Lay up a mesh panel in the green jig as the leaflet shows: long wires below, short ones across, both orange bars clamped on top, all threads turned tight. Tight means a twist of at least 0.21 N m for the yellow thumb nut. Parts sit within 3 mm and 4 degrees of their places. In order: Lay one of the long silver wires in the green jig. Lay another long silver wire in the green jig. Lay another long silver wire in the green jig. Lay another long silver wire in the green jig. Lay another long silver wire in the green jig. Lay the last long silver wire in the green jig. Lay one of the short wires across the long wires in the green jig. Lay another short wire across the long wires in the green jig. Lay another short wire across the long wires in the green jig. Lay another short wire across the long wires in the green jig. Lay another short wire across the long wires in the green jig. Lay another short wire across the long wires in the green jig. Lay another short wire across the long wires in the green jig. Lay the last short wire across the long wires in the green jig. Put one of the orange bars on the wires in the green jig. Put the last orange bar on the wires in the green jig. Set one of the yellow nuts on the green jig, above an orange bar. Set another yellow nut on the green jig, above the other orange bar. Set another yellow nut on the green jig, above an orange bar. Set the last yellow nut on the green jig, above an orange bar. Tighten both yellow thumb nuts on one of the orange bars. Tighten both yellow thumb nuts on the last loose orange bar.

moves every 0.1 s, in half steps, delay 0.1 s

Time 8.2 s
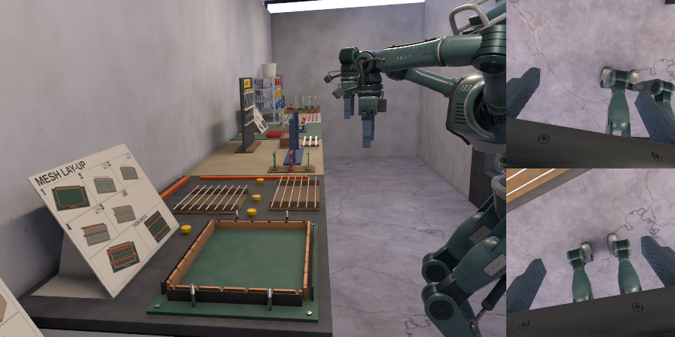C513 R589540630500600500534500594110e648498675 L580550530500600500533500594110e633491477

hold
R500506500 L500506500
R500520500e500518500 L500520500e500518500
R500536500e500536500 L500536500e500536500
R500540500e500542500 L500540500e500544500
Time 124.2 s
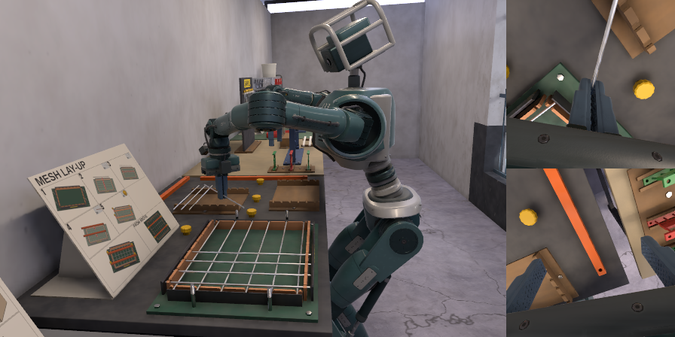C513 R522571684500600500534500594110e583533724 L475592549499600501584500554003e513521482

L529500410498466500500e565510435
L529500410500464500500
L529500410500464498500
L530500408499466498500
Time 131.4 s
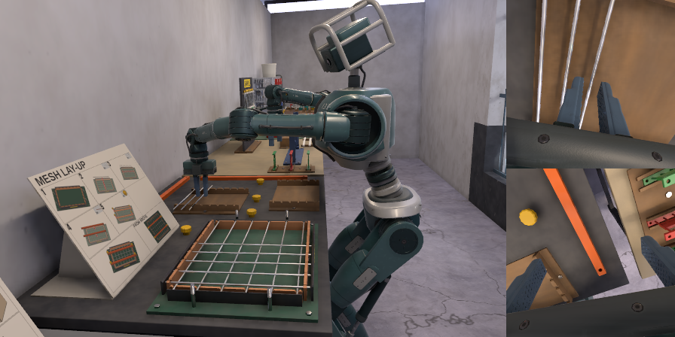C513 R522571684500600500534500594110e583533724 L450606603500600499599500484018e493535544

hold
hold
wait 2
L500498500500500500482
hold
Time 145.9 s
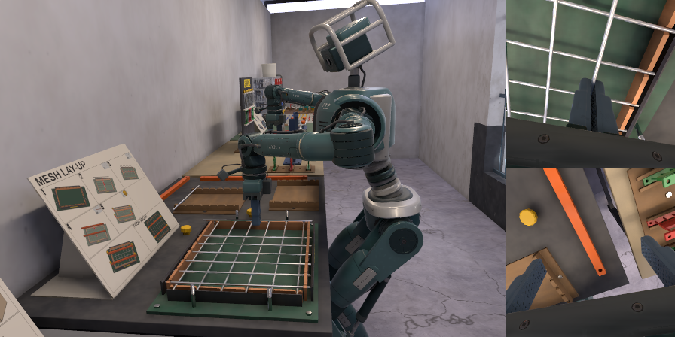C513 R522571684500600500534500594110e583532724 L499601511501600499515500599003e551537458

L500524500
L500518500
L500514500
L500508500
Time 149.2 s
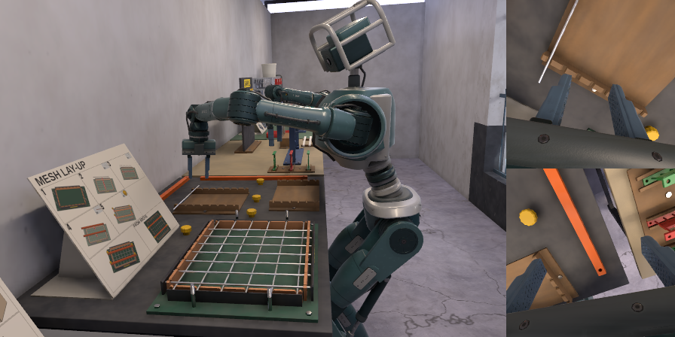C513 R522571684500600500534500594110e583532724 L448583591492600500599508508044e494521529

L452490575499536504500
L460494558500528502500
L470494542500520502500
L483498521
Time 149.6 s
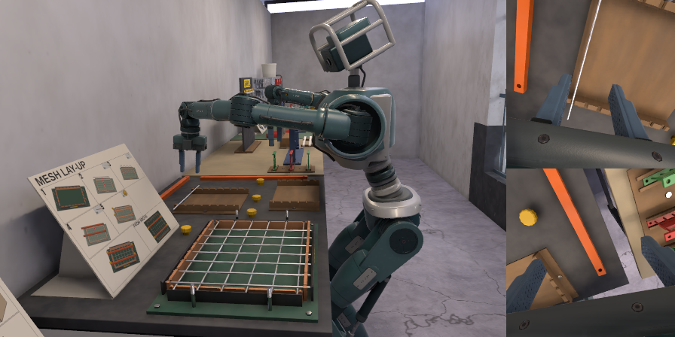C513 R522571684500600500534500594110e583532724 L439581604491600501599509487044e494525548

hold
L498500500501500502500
hold
hold
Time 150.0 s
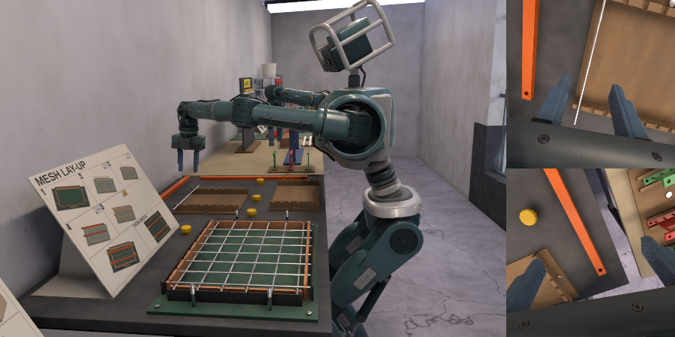C513 R522571684500600500534500594110e583532724 L439581605490599502598510485044e495525549

L498522500500500500474
L494546499
L492574498
L492586500500502500500e497542512
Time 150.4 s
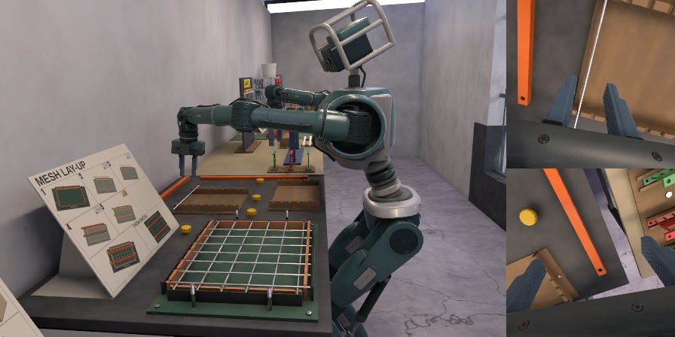C513 R522571684500600500534500594110e583532724 L438590605490600502598510485023e494530549

L493578503
L493558503
L494548501
L496538501
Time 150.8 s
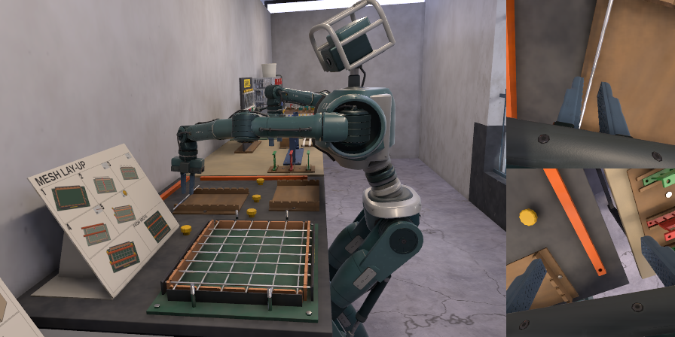C513 R522571684500600500534500594110e583532724 L436605605490600502598510484018e494538552

L498522500
hold
hold
hold
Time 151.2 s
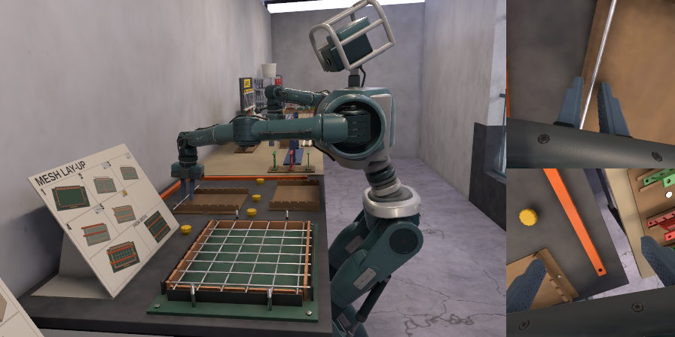C513 R522571684500600500534500594110e583532724 L436607605490600502598510484018e495540553

L500500500500500500482
hold
hold
hold
hold
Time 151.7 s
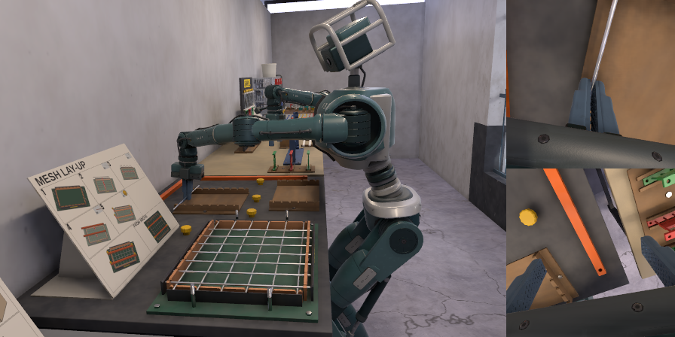C513 R522571684500600500534500594110e583532724 L436607605490600502598510484003e495540553

hold
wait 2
L500476500
L502452499
L509436488500494500500
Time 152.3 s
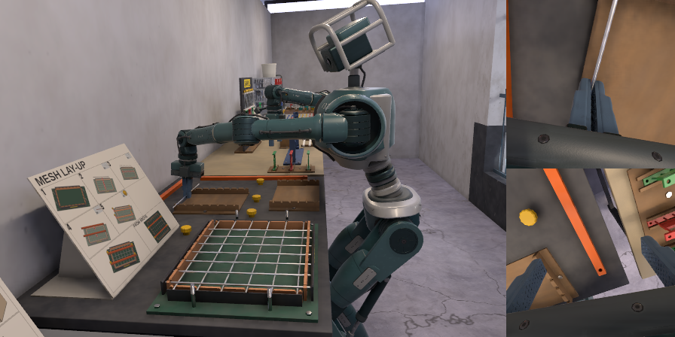C513 R522571684500600500534500594110e583532724 L436602605490599502598510484003e494537551

L520436474500488500500e492448449
L532452458500478498500e491452432
L543478447501470496500e496462419
L550494438501466496500e500472414
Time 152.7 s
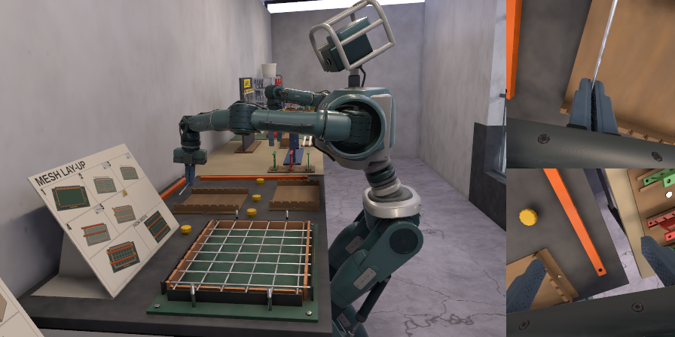C513 R522571684500600500534500594110e583533724 L442593597490600501600510500003e493527537

L550498436501464496500
L550500434503464497500
L550502434503464497500
L552502434501464496500
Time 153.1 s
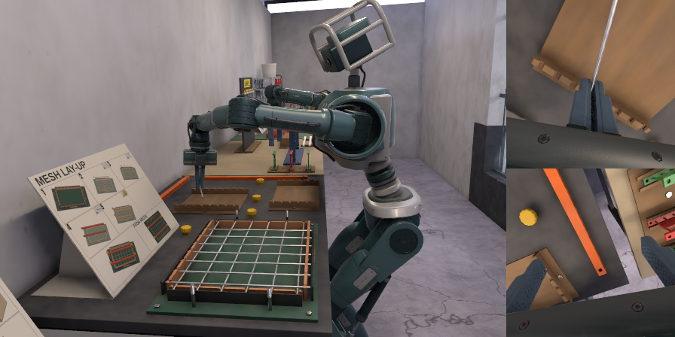C513 R522571684500600500534500594110e583533724 L452592585491600500597508523003e494524523

L552500436501464496500
L552502436501464496500e524486432
L552502434501464496500
L550500434501464496500
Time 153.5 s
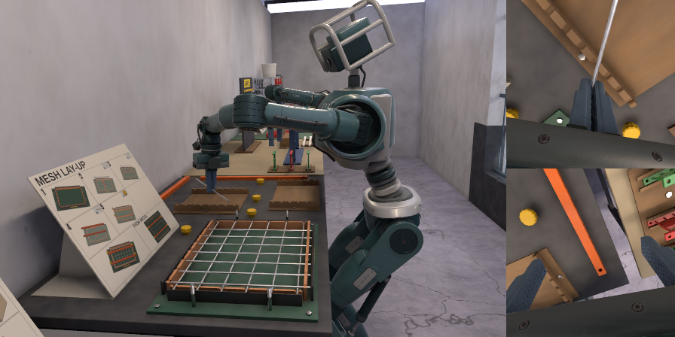C513 R522571684500600500534500594110e583532724 L465592569494600499586506551003e500521503

L550500434501464496500
L552500434501464496500
L552500436501466496500
L550500436500466498500
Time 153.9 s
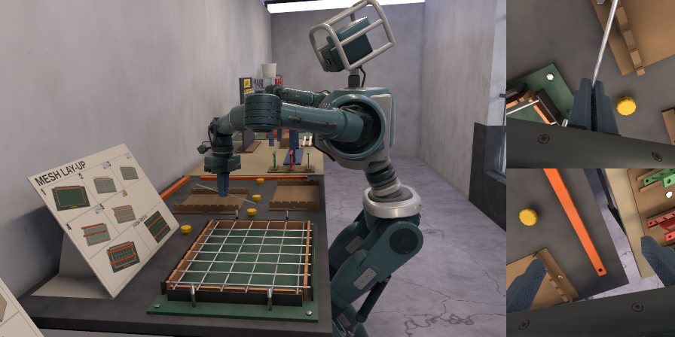C513 R522571684500600500534500594110e583532724 L476592555496600499569504572003e508521488

L550502436500464498500e549502442
L550500436501464496500e555504439
L550500436501466496500e559512440
L552500436501466496500e566520439
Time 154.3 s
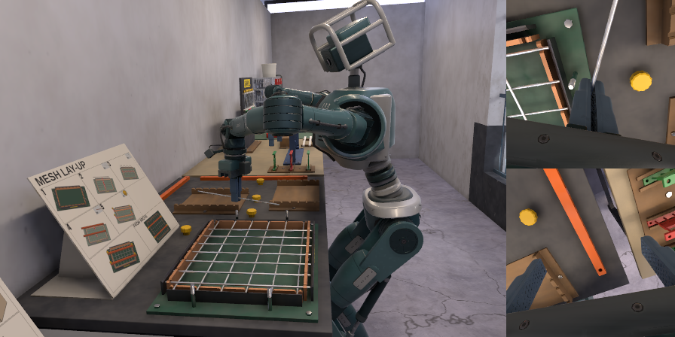C513 R522571684500600500534500594110e583532724 L487592541498600499548502588003e521523475

L552500436500464498500e571524443
L550500438500466498500e574530448
L547500439501466496500e577530452
L538500451501474496500
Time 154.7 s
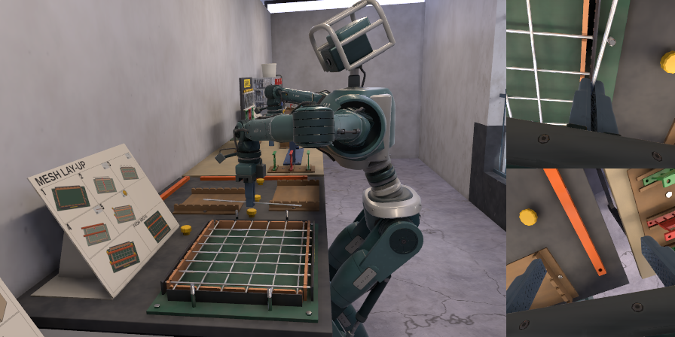C513 R522571684500600500534500594110e583532724 L498592527499600500524500597003e537529463

L526500467500482498500
L512500482
L503500495
hold
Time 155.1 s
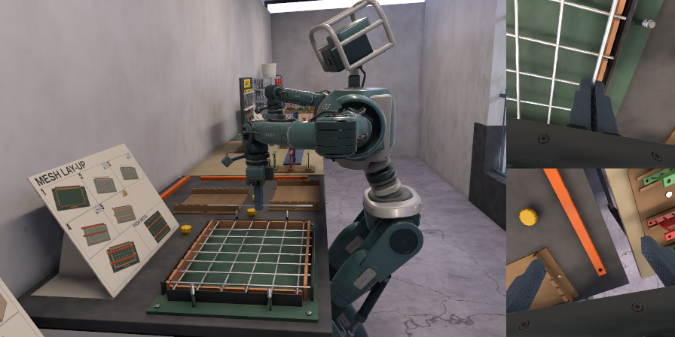C513 R522571684500600500534500594110e583533724 L501592523500600500516500599003e543532460

L500500502500500500500
L500504500
L500520500
L498536500
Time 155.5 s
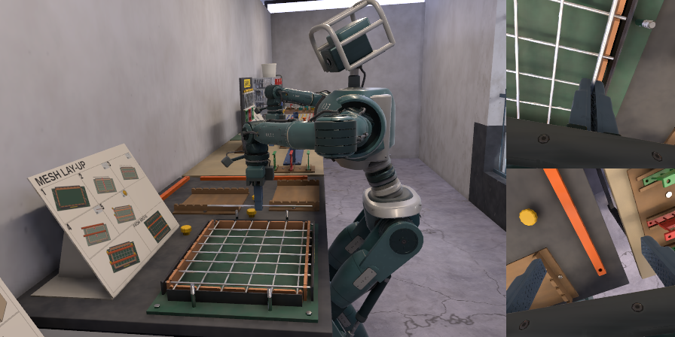C513 R522571684500600500534500594110e583533724 L501594523500600500516500599003e543532460

L498544500
L498544500
L500534500500498502500
L500524502
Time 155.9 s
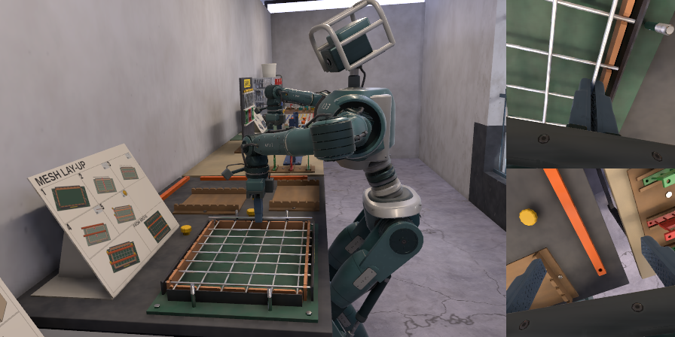C513 R522571684500600500534500594110e583533724 L501603523500600500515500599003e542534461

L500518502
L500514502
L502508500
L500506500500500498510
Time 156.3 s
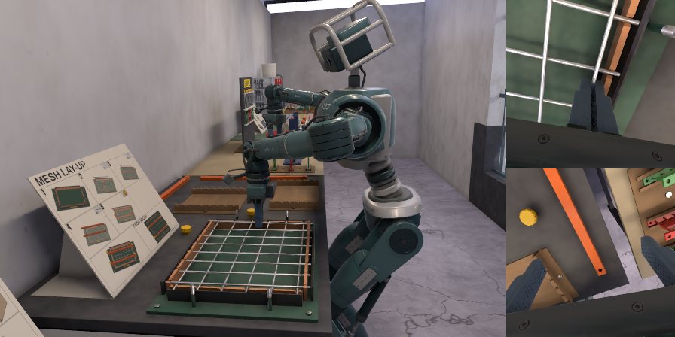C513 R522571684500600500534500594110e583532724 L501605523500600500515500599003e541534461

L499504498
hold
hold
L501502504
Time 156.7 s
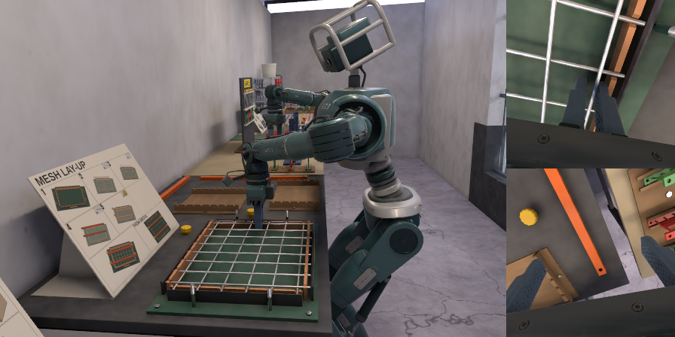C513 R522571684500600500534500594110e583533724 L501606522500600499515501599011e541534461

hold
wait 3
R482516498500498500460 L501476504
R462534495500494500460 L499448504
R442552495500488500460 L496414501
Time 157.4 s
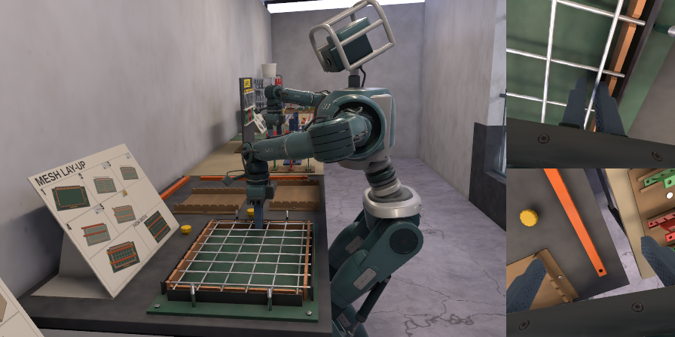C513 R520572684500600500534500594110e582533724 L501605522501600499515501599012e541534461

R430566494500482502460 L494394492
R422574492500478502460e431498486 L487394478
R426572493500480500500 L482400471
R439558496500488502500 L484418474
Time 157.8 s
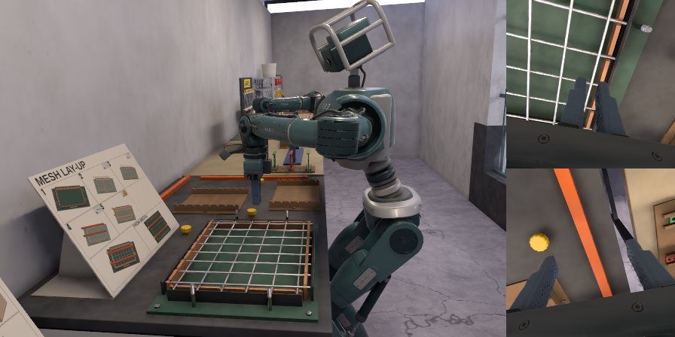C513 R504587682500600500520500598070e566532721 L499581519500600500515500599013e545531460

R457540498500494502500 L488444481
R478520499 L494470490
hold
hold
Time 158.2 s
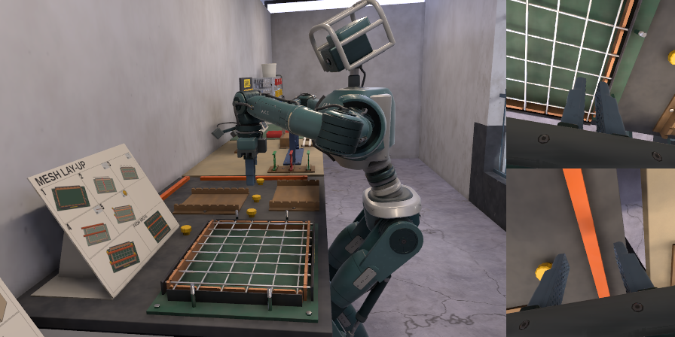C513 R496595682500600500516500599053e561534719 L496571516500600500515500599013e545530460

hold
hold
R500520500500500500481
R500540500
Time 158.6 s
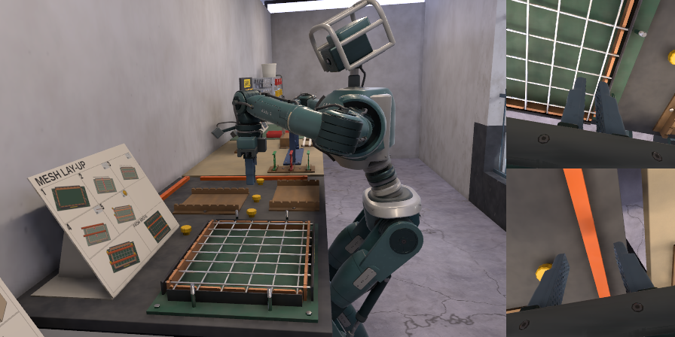C513 R496595682500600500516500599053e561534719 L497571516500600500515500599013e545530460

R500548500
R500546500
R500542500
R500536500
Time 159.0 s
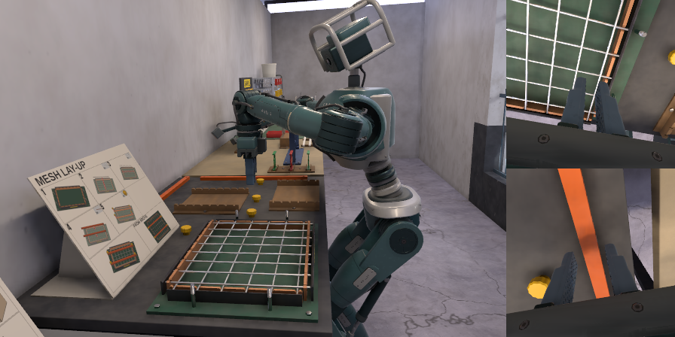C513 R496605682500600500516500599034e560537719 L497571516500600500515500599013e545530460

R500522500
hold
hold
hold
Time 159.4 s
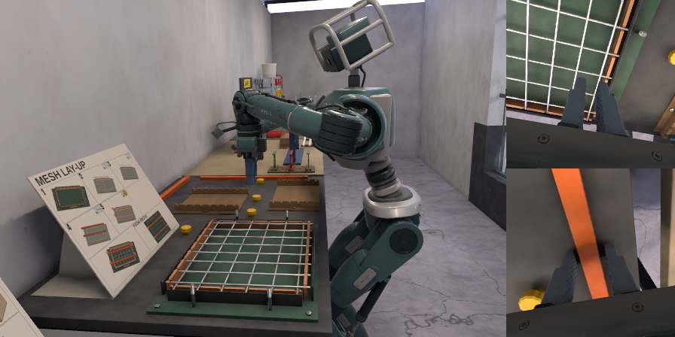C513 R496609682500600500516500599034e559538719 L497571516500600500515500599013e545530460

hold
R500498500500500500467
hold
R500500500
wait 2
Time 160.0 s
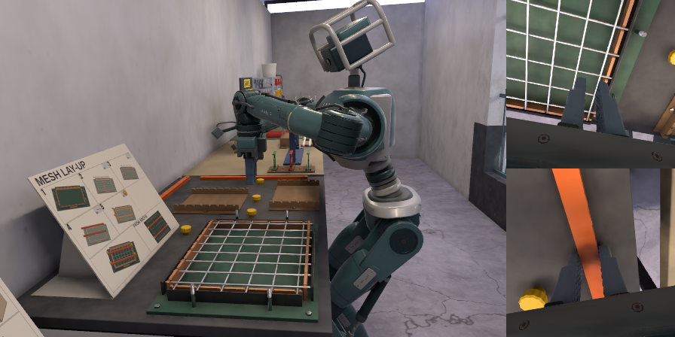C513 R496609682500600500516500599020e559538719 L497571516500600500515500599013e545530460

hold
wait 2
R500478500
R500450500
R498416500e508472502
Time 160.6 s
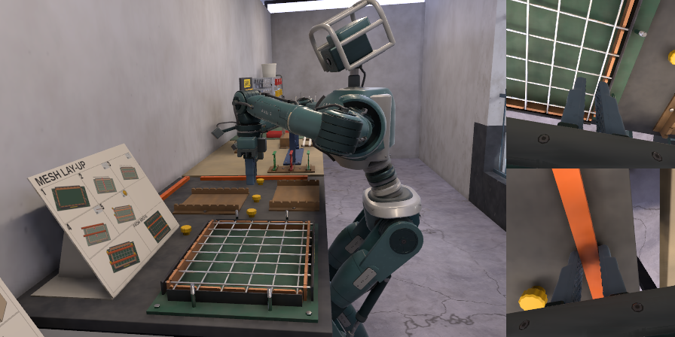C513 R496606682500600500516500599020e560537719 L496571516500600500515500599013e545530460

R497400497e508464502
R488412489500510500500
R479436477500522500500
R466458463500530500500
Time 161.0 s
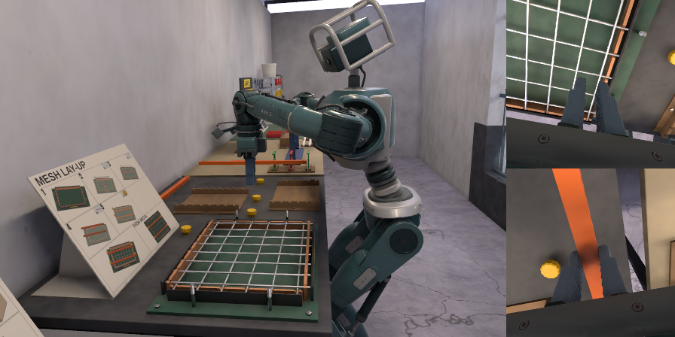C513 R495588680501600500522500598020e558531718 L497571516500600500515500599013e545530460

R456472453500532502500
R448484443500534502500
R441492437501536502500
R444498440502536500500
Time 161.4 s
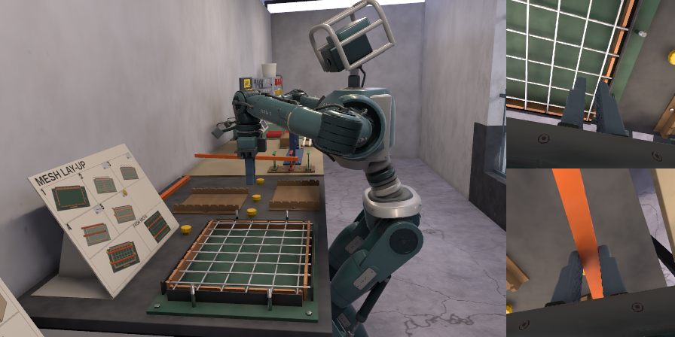C513 R486583671500600500543500590020e549529713 L496571516500600500515500599013e545530460

R455502448500534500500
R464504461500534502500e462494469
R472504469500536502500e473492475
R475502474500536502500
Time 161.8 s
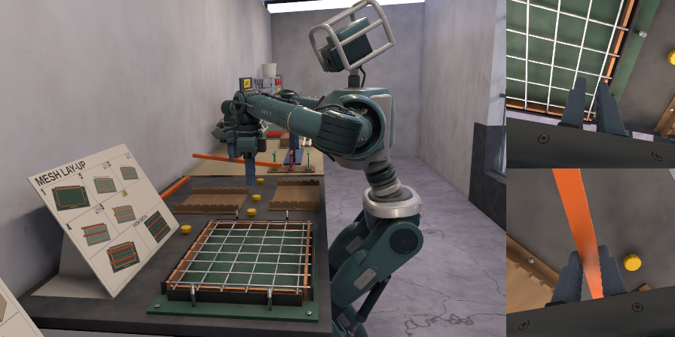C513 R475584659500600500569500573020e535527703 L496571516500600500515500599013e545530460

R478504478500534500500
R482504481500534500500
R484500482500536500500
R484498482500536502500
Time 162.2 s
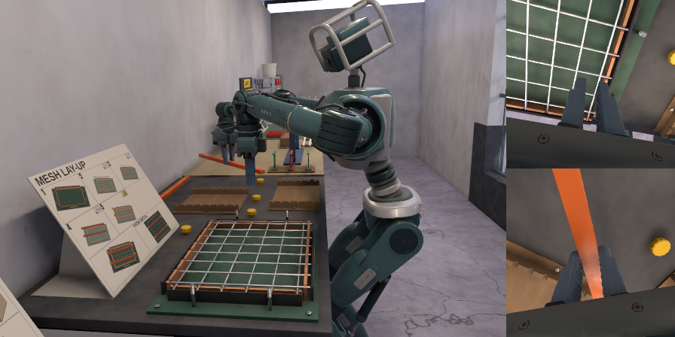C513 R471585654500600500586500551020e530527699 L496571516500600500515500599013e545530460

R486500482500534502500
R487500487500534500500
R488498489500534500500
R488498489502534500500
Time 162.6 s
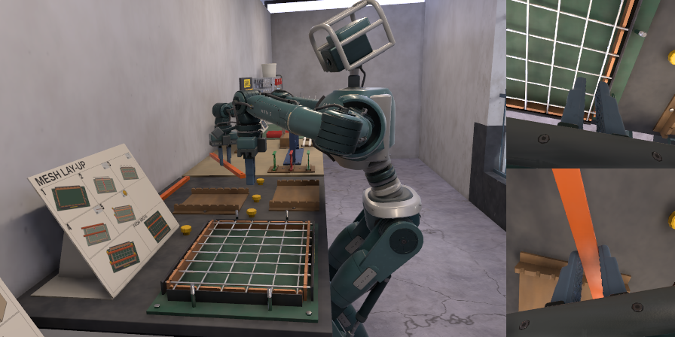C513 R468585651500600500596500526020e528527695 L496571516500600500515500599013e545530460

R489498487502534500500
R489498487500536500500
R490498489500536500500
R490496489500534500500
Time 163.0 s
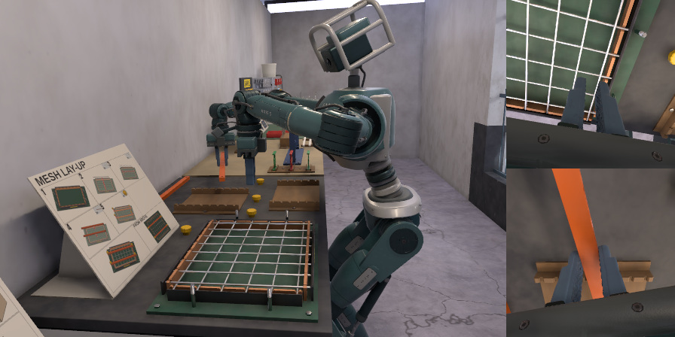C513 R465585649500600500600500502020e526527693 L496571516500600500515500599013e545530460

R490496489500534500500e493494488
R492496490500536502500e493488488
R492496492500536502500
R492496492500536500500
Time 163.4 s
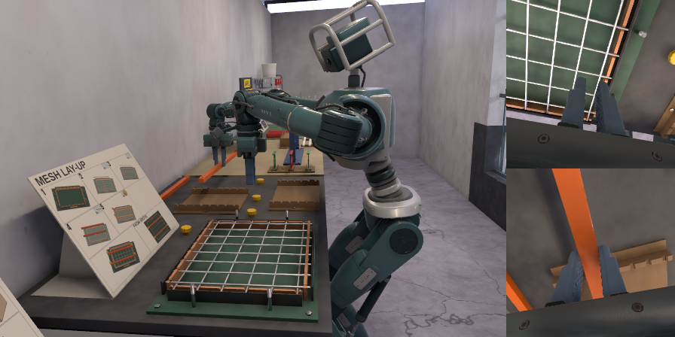C513 R463585646500600500596500471020e524526690 L496571516500600500515500599013e545530460

R492496492500534500500
R492496490500534500500
R492496492500534500500
R494496492500526500500
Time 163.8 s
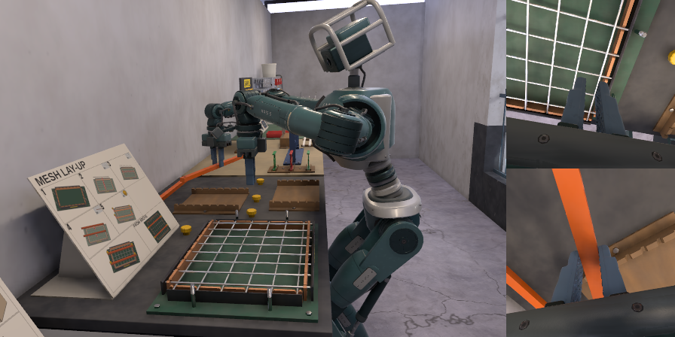C513 R461585644500600500585500447020e522525688 L496571516500600500515500599013e545530460

R497498495500518500500
R499498498
R500498500500502500500
hold
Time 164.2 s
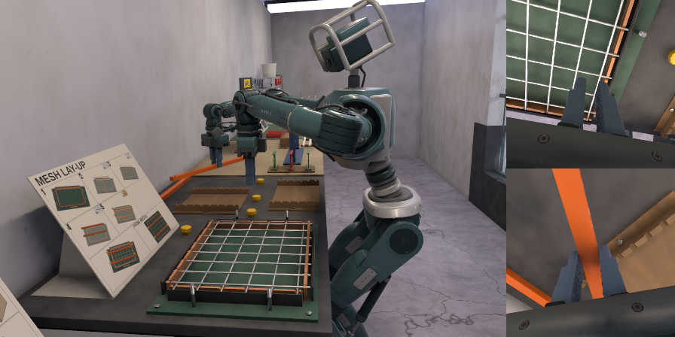C513 R460585644500600500578500437020e522525687 L496571516500600500515500599013e545530460

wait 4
R502496499500502500500
hold
R500496500
hold
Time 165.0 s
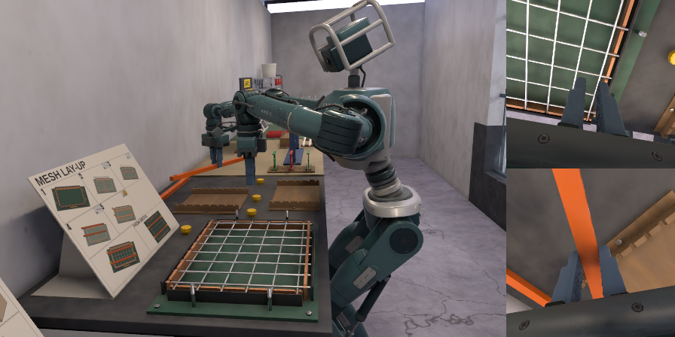C513 R461585644500600500577500437020e522525687 L496571516500600500515500599013e545530460

B499500501
B497502509
B494506523
B491511540
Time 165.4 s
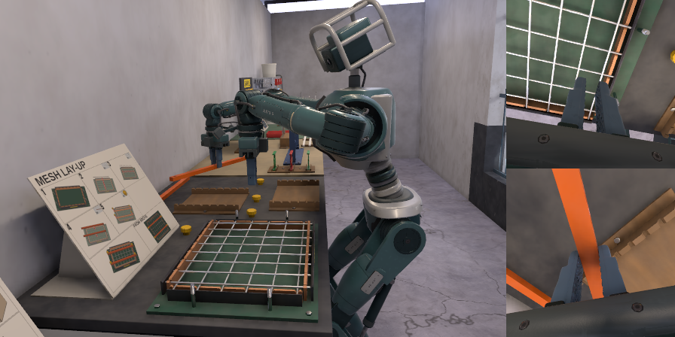C513 R460585639500600499579500439020e520525684 L500571513500600500512500599013e550530457

B487515554
B485517563
B483518568
B483517568
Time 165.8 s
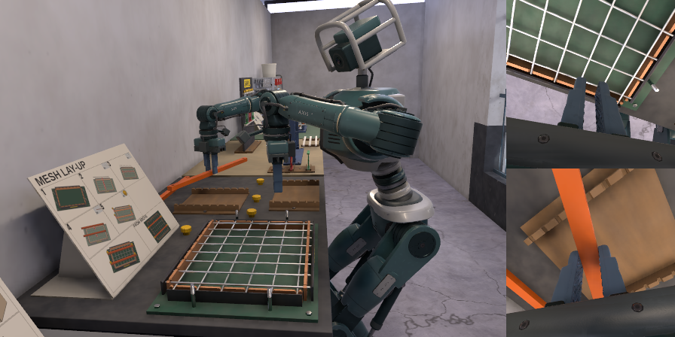C513 R458585606500600500589500454020e509525662 L520571489500600500494500600013e579530445

B484516564
B486514556
B490512544
B494508528
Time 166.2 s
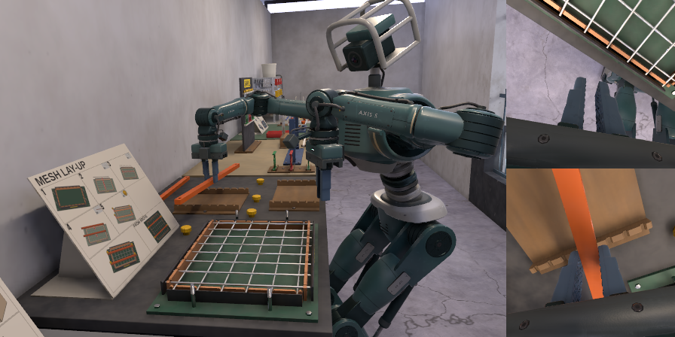C513 R463585577500600500595500470020e503525640 L543571472500600500477500597013e609530438

R500498502500500500500 B497503513
B499502510
R500498502 B501506522
B501511539
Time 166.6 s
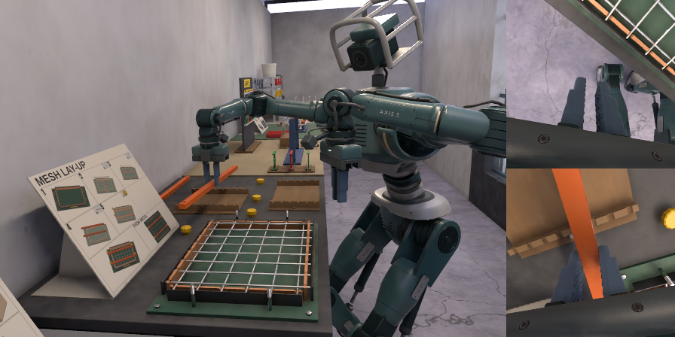C513 R463585569500600500597500475020e501525633 L549571468500600500472500596013e617530436

B500515553
L502500499 B500517563
B500519568
B500519568
